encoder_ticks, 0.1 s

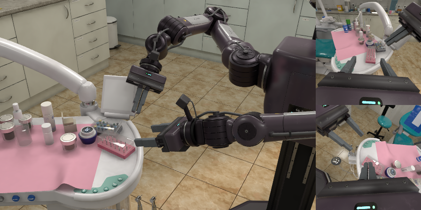R joints 75 141 -59 135 -44 24 70, 353 -453 122, 73 11 -68, 46 -81 36, 2. L joints 109 -8 -111 81 -1 7 108, 427 -366 105, 3 -92 -38, -100 -1 -6, 72. Torso joints 553. Camera 1020 26 611, -74 -45 -50, -52 85 0
2900,3649,1372,3588,1546,2319,2847,2,3293,1959,789,2974,2037,2124,3275,72,553

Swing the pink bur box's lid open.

3037,3681,1230,3633,1514,2298,2939,3,3222,1874,752,2887,2156,2078,3125,69,552
